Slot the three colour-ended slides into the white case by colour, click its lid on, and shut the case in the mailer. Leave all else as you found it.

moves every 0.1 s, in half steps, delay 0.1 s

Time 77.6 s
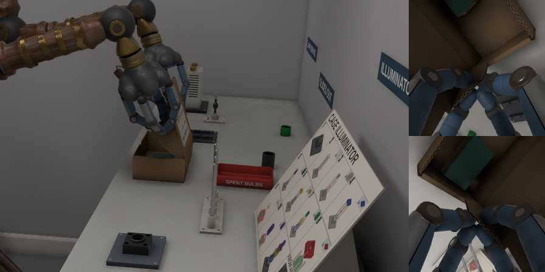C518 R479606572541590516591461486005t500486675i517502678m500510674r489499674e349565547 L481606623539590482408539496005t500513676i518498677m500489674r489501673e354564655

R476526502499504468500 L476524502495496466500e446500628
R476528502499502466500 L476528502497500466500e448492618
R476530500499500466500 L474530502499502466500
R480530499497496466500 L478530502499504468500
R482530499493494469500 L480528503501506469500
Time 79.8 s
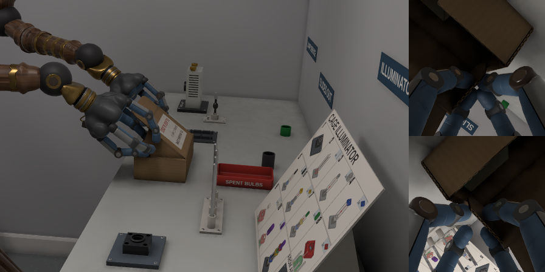C518 R471617570580559514559419504029t500475678i524500678m500523678r477499678e314563539 L473617625579558479443582511005t500513675i517498678m499489674r489501674e333561699

R498490498i502500500m500502501
R492490499502502502500m500499500
R482484499i499500500
R467474497
R451464500502500500500
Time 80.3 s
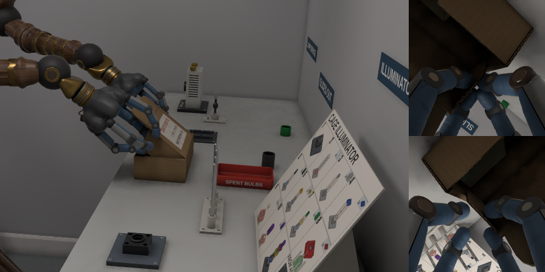C518 R467612570579561513561421502034t500473679i527500679m500527679r474500679e310562538 L473617625579558479443582511005t500513675i517498678m499489674r489501674e333561699

R439454502
R438450504500500500500
R440448508498498500500
R454448514493490505500t500505500i495500500m500495500r504500500
R469454523486478512500
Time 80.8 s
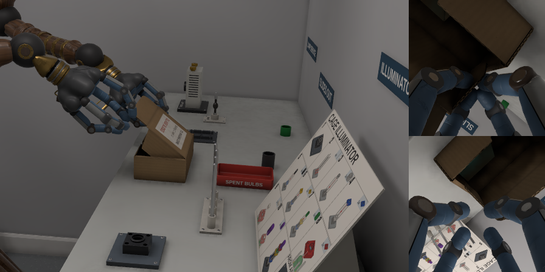C518 R453601571578562514562421504034t500474679i527500679m500527679r474500679e298558536 L473617625579558479443582511005t500513676i517498678m499489674r489501674e333561699

R487460532479470518500t500505500i495500500m500495500r505500500
R500464538475466520500t500505500i495500500m500494500r505500500
R507468543475462522500t500505500i495500500m500495500r505500500
R511472543475462522500t500505500i494500500m500494500r505500500
R515474542475462522500t500505500i494500500m500494500r505500500
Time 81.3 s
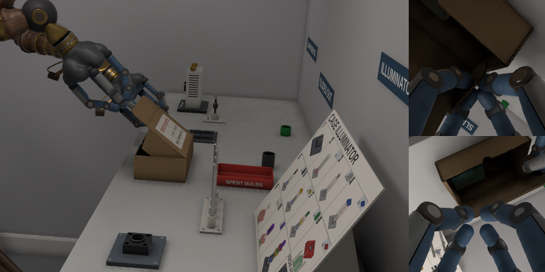C518 R450591581561577520567437538017t500482679i519500679m500519679r481500679e309562534 L473617625579558479443582511005t500513675i517498678m499489674r489501674e333561699

R519478542475464522500t500505500i494500500m500494500r505500500
R518484534479470520500t500505500i494500500m500494500r505500500
R512488524484478515500t500505500i494500499m500493499r506500500
R506492513491488508500t500506500i493500499m500493499r506500500
Rt500506499r507500499
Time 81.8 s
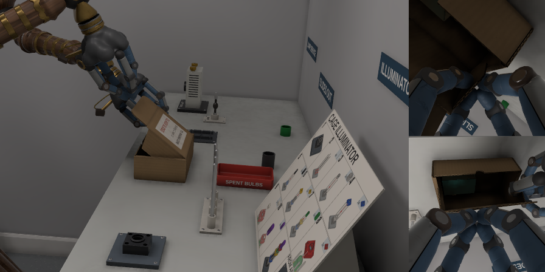C518 R454587589542589519562457566004t500489680i512500680m500512680r487500680e333566542 L473617625579558479443582511005t500513675i517498678m499489674r489501674e333561699

Rt500505498i493500497m500493497r506500497
Rt500507496i490500495m500490495r509500495
R498498500
Ri490500495m500490495r509500496
hold
R502504500i491500495
R504512501500500502500
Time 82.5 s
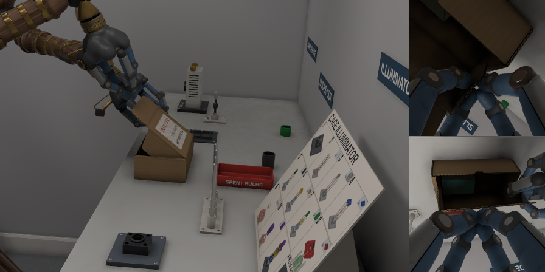C518 R454587590541589518562458566001t500490680i511500681m500511681r488500681e335566543 L473617625579558479443582511005t500513675i517498678m499489674r489501674e333561699

R509520503m499491495r508500495
R512526502500502500500i491501495
R512524500t500506496 L500498500
R508520501i492501495 Lm501504497
R504514499502500500500t500505497 L500496502500498502500t500501500i493502496m501499500r499499500
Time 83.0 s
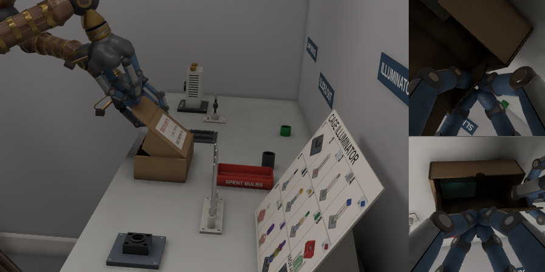C518 R457593590541590518563458566001t500490680i511501681m500511681r488500680e336566544 L474617625579558479443582511005t500513676i517498678m499489674r489501674e333561699

R502510498r508500496 L502494502t500509502i503502499m501490503r490499503
Rt500514492i479501488m499479487r520500488 L502492502498500502500t500513503i509502501m501485505r485499505
Ri480500489m499480488r519500489 L502492502499500504500t500512503i509501501m501485505r487499504
R498500500t500514492i479500488m500479487r520500488 L500490502499500504500t500507502m501488504
Rt500514492i478500487m500478487r522499487 L494488503498500502500t500502501i503500501m501495502r497500501
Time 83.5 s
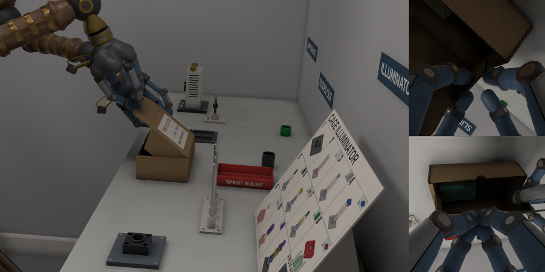C518 R458595590541589519563458566000t500491679i511501680m500510680r488501680e336566544 L474616626577560479441580510032t500527679i526500678m500475678r475500678e335561699

Rt500515491i477500485m500477485r523499486 L485484505498498500500i500500501m500499500e497494517
Rt500516490i475500484m500476484r524499485 L475478506498498500500m500501499
Rt500517490i474499483m500474483r525499484 L466474516t500499500i499500500
Rt500518490i473499483m500473483r526499484 L464472530498500500500t500495500i496500500m500504500r503500500
Rt500519489i472500482m500472482r528499482 L478480552498498502500t500490499i490500499m500509500r509500500
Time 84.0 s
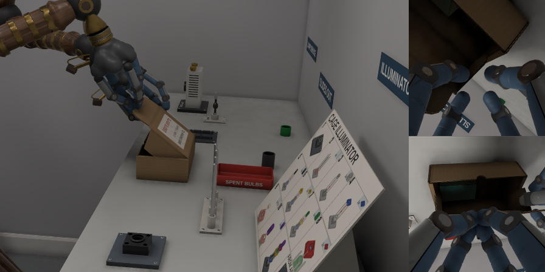C518 R458595590541589519563458566000t500492679i511500680m500510680r489501680e336566544 L470611628577560479440579508035t500527679i527500679m500473679r474500679e332559704

Rt500519488i470499481m500471481r529499481 L500490561497496507500t500487499i487500499m500512500r512500500e496484539
Rt500520487i469499479m500470479r530499480 L525498545491490518500t500494500i494500500m500511500r508500500e526500508
Ri468499478m500469478r531499479 L545502517486484527500t500495500i494500499m500506499r506500499e545518464
Rt500521487m500468478 L550502494485482531500t500498499m500503498r504500498e552530431
Rt500522485i466499476m500467476r532499477 L546500483485482531500t500495497i492500496m500506496r508500496e555530416
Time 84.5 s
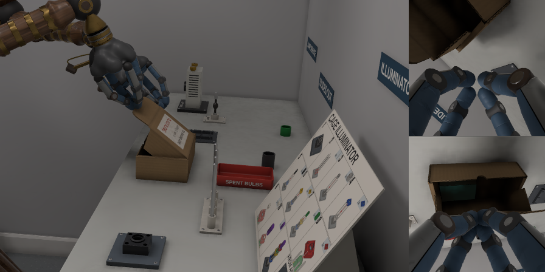C518 R458595591541589518563458566000t500492680i510501681m500510680r489501680e336566544 L472609640570568480430572498010t500515679i516500679m500485679r485500679e334557708

Rt500523485i465499475m500466475r533499476 L543500479484482529500t500499499i499500499m500501499r502500499e553530402
Rt500523484i464499474m500465474r534499475 L534500484488484524500t500496498i495500497m500506497r505500497e542524398
Rt500524484i464499473m500464473r535499474 L524500488491488520500t500498500i498500499m500503499r502500499
L521500491494490515500
L521502491494490515500
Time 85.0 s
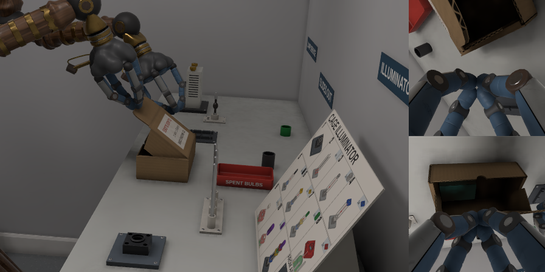C518 R458595590541589519563458566000t500492679i510501681m500509680r489501680e336566544 L483610636554581479416550479004t500512678i512500677m500488677r488500677e346564683

L521502491492490515500
L522500488492490515500t500501500i502500501m500498501r499500501e537494366
L526500488493488517500t500498499i498500499m500502499r502500499e554482372
L533500489491486520500e572470379
L536500486489486522500t500495498i494500497m500506497r506500497
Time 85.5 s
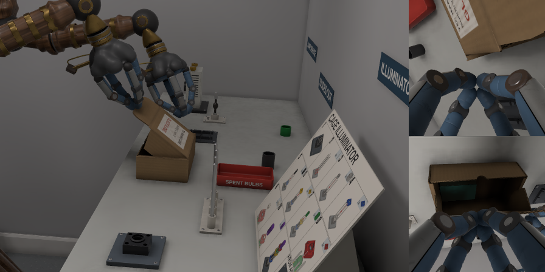C518 R458595590541589519563458566000t500492679i510501681m500509680r489501680e336566544 L489612633543587476412534467006t500512678i513500678m500487678r487500678e355564650

L537500488490486524500t500498499i497500499m500502499r503500499
L541500487488484526500
L546502485487482530500t500502501i501500501m500499501r499500501
L551502480485480535500i500500501m500500501
L555504475484478537500m500500501
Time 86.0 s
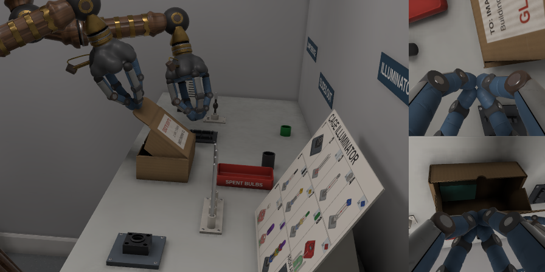C518 R458595590541589519563458566000t500492679i510501681m500510680r489501680e336566544 L500613628524592469412507452005t500512678i513500678m500487678r487500678e381551628

L556506469481478535500
L541510451486482527500
L519516430493490517500
L498522411497496509500
L488526403
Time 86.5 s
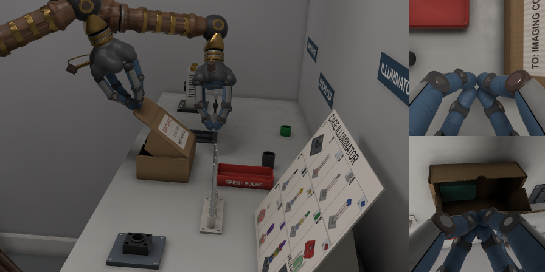C518 R458595590541589519563458566000t500492679i510501681m500509680r489501680e336566544 L512616616503591459424475440007t500513679i513500679m500487679r487500679e408533625

L484528401500498498500e491492469
L485526405
L485524419
L484522436
L483514458
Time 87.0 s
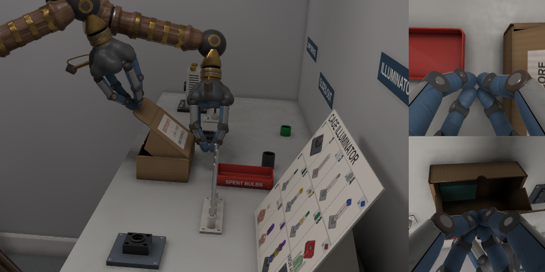C518 R458595590541589519562458566000t500493679i510501681m500509680r489501680e336566544 L509624590503591459425474439007t500513679i513500679m500487679r487500679e406531618

L484508478
L487504492
L489500498
hold
Lr500501500
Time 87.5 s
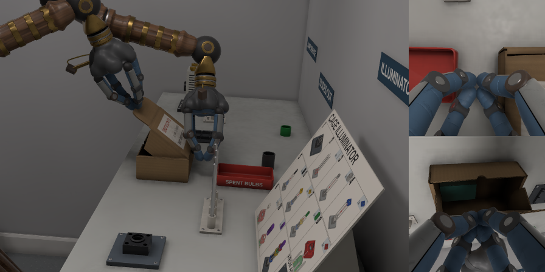C518 R458595590541589519563458566000t500492679i510501681m500509680r489501680e336566544 L505626583503591459425475439007t500513679i513500679m500486679r487499679e403532616

Lr500502500
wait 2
R492512501499500496500
R484526503499500492500
R474544502500500486500
R468558503499500480500 Lr499502501
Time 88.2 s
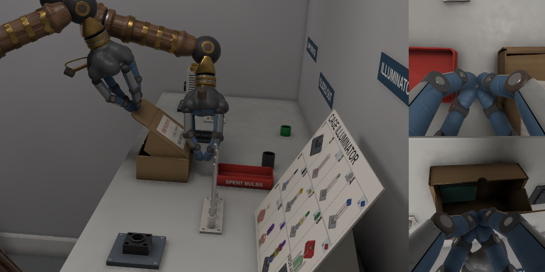C518 R456597590543588518561456566000t500492679i510501681m500509680r490501680e332566542 L505626584503591458425475439007t500513679i513500679m500486679r488499678e403532616

R468568503498500476500 L496500501
R474568502500502472500e428484457 Lr498503501
R480568501499500468500
R484568501499500466500 Lr497504501
R488562502501500467500
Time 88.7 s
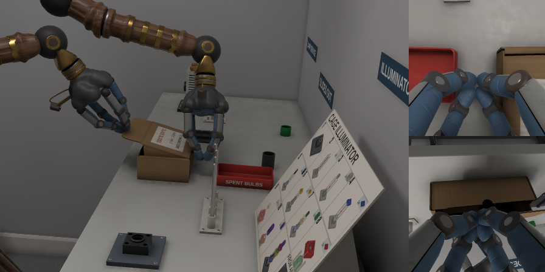C518 R450614590562577516550445567000t500492679i511500681m501509680r490502680e313562532 L506626584503591459425475439007t500513679i513500679m501486679r489499678e404531616

R492552503501498471500
R498544502500498476500
R502538502500500478500 Lr495505502
R508534501500500478500r534498475
R511530502500498478500 Lr495506502
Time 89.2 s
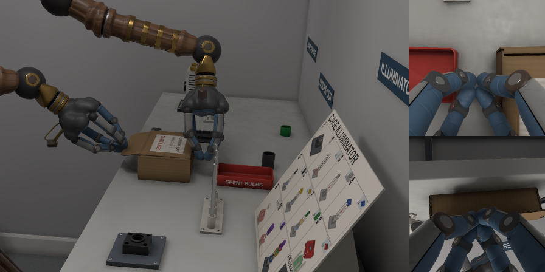C518 R449626590580558515535435568000t500493679i511500681m501509680r490502680e303560532 L506626584503591459425475439007t500513679i513500679m501486679r489498678e404531616

R512516502501498484500 Lr494506502
R512496502501500492500
R514478502 Lr493507502
R518466501500500502500m499465474
R522462500501500504500 Lr491508503
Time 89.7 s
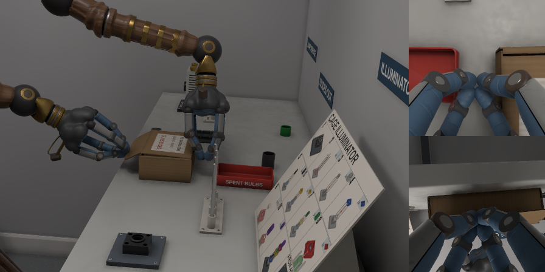C518 R450628590586548515526431568000t500492680i511500681m501509680r490502680e300559538 L506626584503591459424475439008t500513679i513500679m501486680r490498677e404531616

R527460502501500506500
R531462501501500508500 Lr490509504
R535464501502500510500 Lr489509505
R537476502500500510500 Lr489510505
R537488502500500510500 Lr489509505
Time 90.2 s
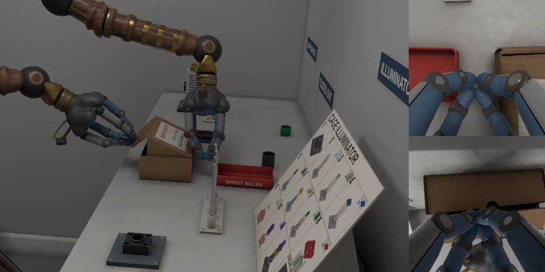C518 R456619590583554516531433567000t500490681i511499681m501508680r491501679e306561532 L506626584503591459424475440008t500513679i513500679m501486680r490499677e404531616

R535498503 Lr489508505
R529506501r533499476
R522508500 Lr490506504
R516506501
R511502502r534499476 Lr491505503
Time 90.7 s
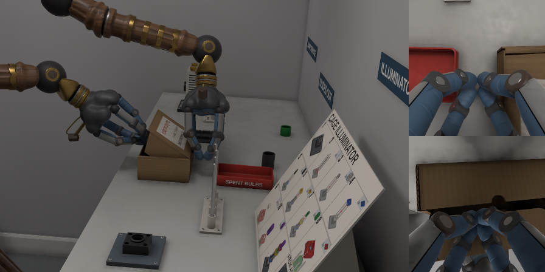C518 R464619589580557516534434567000t500492680i511500681m501509680r490501679e314563534 L506626584503591459425475439008t500514680i513500679m500486679r487502679e404531616

R504500501 Lr491504503
Rr533499476
Rt500522485i467500476m499468477r530499478 Lr491503503
Rt500516489i475500483m500477484r522498485
Rt500510493i483499489m500485490r514498491
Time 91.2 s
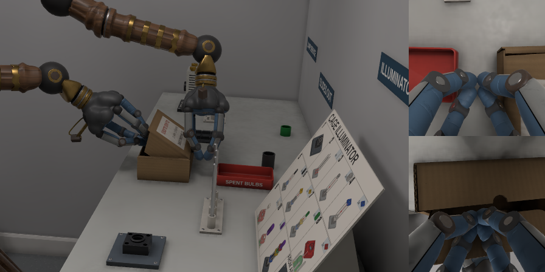C518 R465619589580557516534434567000t500491680i511499681m501509680r490501679e315563534 L506626584503591459425475439008t500514679i513500679m500486679r487502679e404531616

Rt500504497i492499495m501494496r505497497 Lr492503503
Rr505498497 Lr492502503
Rt500505497i492499495r505498497
Rt500505497r505499497
R498498500501500504500i491499495m500494496 Lr492501504
R492494501499500508500r504499497
R484486503500500514500t500505497 Lr493501503
R472476504502500524500i492498495
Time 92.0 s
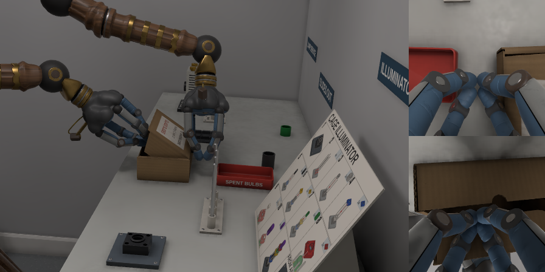C518 R464619589578561516536435567001t500489680i513499681m502510679r489500679e315563533 L506626583503591459425475439008t500514679i513500679m500486679r485501680e404531616

R466466503501500534500t500504497i492498496m500494497
R466456505502498538500i492499496r505500498 Lr495501502
R473454506502500536500 Lr497500501
R483456507498502525500m500495497
R493462505492504511500t500503498i494499497m500496497r503500498 Lr500500499
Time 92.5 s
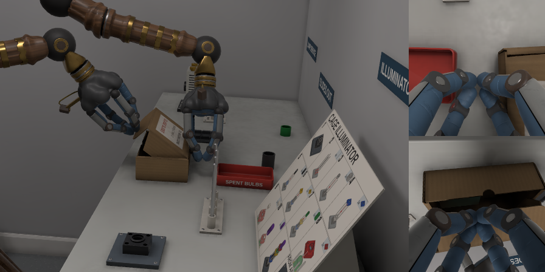C518 R456611590559579517553446566001t500489679i513498680m501510679r488500679e319564535 L505627583503591459425475439008t500514679i513500679m500486679r482501681e403531616

R501466506488508498500t500492500i505499499m500507500r493500500 Lr501500499
R503470506484510490500t500480500i523499501m499521500r478500501 Lr502499499
R505472507484512488500t500477500i522500499m500520498r472500502 Lr503499499
R507474505486510490500t500481499i520501499m500522500r480500500 Lr503499499
R505480505489508492500t500491500i510501499m500513501r491500499 Lr503500499
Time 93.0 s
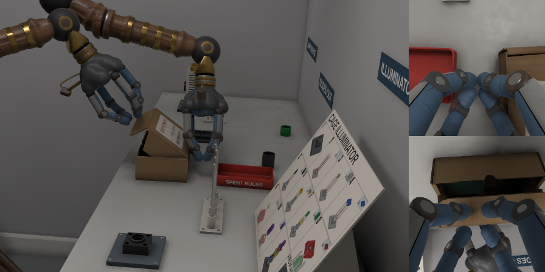C518 R457602590561579504557453567034t500471679i528498680m501524678r471500680e324565538 L505627583503591458425475439008t500514679i513500679m500486679r484500680e403532616

R503488504493506495500t500497500i504501500
R500494502 Lr501500500
R498496500498500498500t500501500m499500500r501500500
Ri499501500
Rt500501500
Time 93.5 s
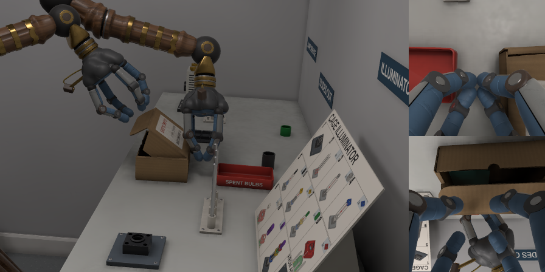C518 R458599590564577496558454567055t500462679i538499679m501537679r462500679e325565539 L505627584503591458425475439008t500514679i513500679m500486679r487500679e403532616

R502502502502500498500t500501500r501500500 L496498503
R510506500501496494500 L497498505500498500500
R520510497500494488500t500501500i499500500m500499500r501500500 L497498507500494500500
R526514496499494484500 L497498509500492500500
R526520496500494486500 L497498507
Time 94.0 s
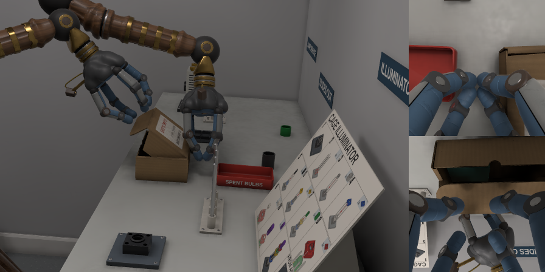C518 R461600590568573498554451568053t500464679i537500679m500537679r464500679e324565538 L505627584504591459426475437008t500514679i513500679m500486679r487500679e402532616

R520524499
R514526502
R514522502498500502500
R516520499499500508500i501501500
R514524498499500518500
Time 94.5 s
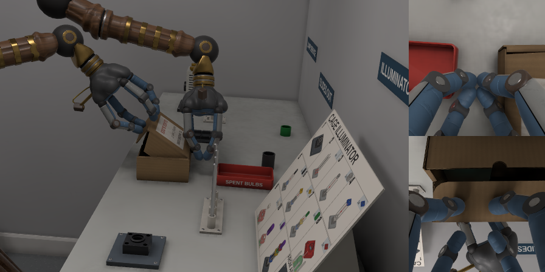C518 R466606589572570500550449570052t500464679i535500678m500536679r464500679e325565538 L505627585505591459428475436008t500514679i513500679m500486679r488499679e402533616

R510526500500500524500i501501501 Lr499501500
R502528502500502522500
R496526501499502518500
R490524502499500516500i501501501
R488524502501500520500t500495500i505501500m500505500r495499500 Lr498502501
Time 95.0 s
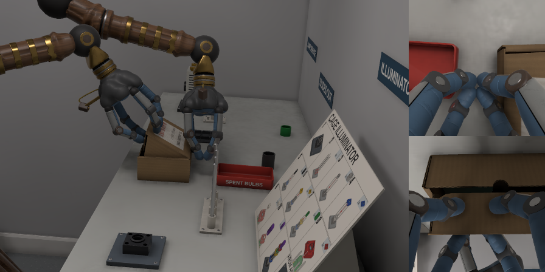C518 R468614589558582500558459570052t500464679i536499679m500536679r464501679e334566543 L505627585505591459427475436008t500514679i513500679m500486679r488499678e402533616

R492524501500502526500t500494500i507502500m500507500r493499500
R494522501499500531500i505500500m500506500r493499500
R494522501500500528500i502500500m500502500r495498500
R496522503502500522500
R496522503500500514500i499500499m501500500
